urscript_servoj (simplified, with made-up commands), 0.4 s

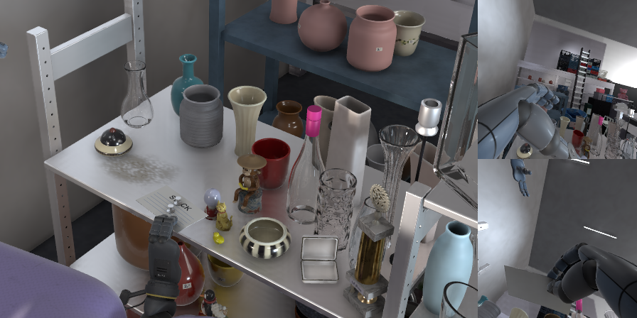R joints 71 37 -109 116 -77 -93 114, 464 -99 75, 96 22 15, -15 -2 99, 0, tips 17 32 105, 26 46 107, 7 46 107. L joints 80 40 -5 122 75 -91 82, 367 206 384, 29 -86 -43, -92 -13 -37, 83, tips 17 11 104, 26 -92 107, 7 -92 107. Torso joints 730. Camera -576 -705 1088, 75 33 -58, 42 -91 3
right: servoj([1.2452, 0.6408, -1.9072, 2.0249, -1.3360, -1.6150, 1.9921])
right: rq_move(255)
right: set_thumb([0.017, 0.032, 0.105])
right: set_index([0.026, 0.046, 0.107])
right: set_middle([0.007, 0.046, 0.107])
left: servoj([1.3917, 0.6899, -0.0880, 2.1345, 1.3174, -1.5952, 1.4334])
left: rq_move(0)
left: set_thumb([0.017, 0.011, 0.104])
left: set_index([0.026, -0.092, 0.107])
left: set_middle([0.007, -0.092, 0.107])
set_torso([0.730])

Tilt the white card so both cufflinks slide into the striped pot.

right: servoj([1.3154, 0.9768, -1.9921, 2.1121, -1.4605, -1.5115, 2.3059])
right: set_thumb([0.018, 0.040, 0.103])
right: set_index([0.026, 0.039, 0.104])
right: set_middle([0.007, 0.042, 0.105])
left: servoj([1.3964, 0.6894, -0.0905, 2.1302, 1.3172, -1.5962, 1.4327])
set_torso([0.729])
